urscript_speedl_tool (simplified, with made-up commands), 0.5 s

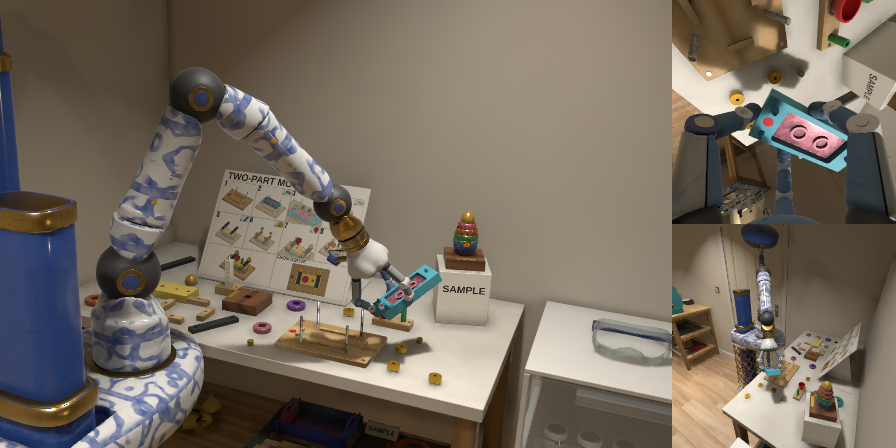R 137 577 1378, 51 84 16, 78 -54 33, 62, tips 0 -37 146, 34 19 146, -34 20 146. Base. Camera 708, 1 29 96, 100 -4 0

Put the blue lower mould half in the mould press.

speedl(in_tool([0.136, -0.085, -0.142, 0.58, -0.07, 1.00]), a=5)
rq_move(171)
set_thumb([0.000, 0.000, 0.000])
set_index([0.000, 0.000, 0.000])
set_middle([0.000, 0.000, 0.000])
set_base([0.000, 0.000, 0.000])
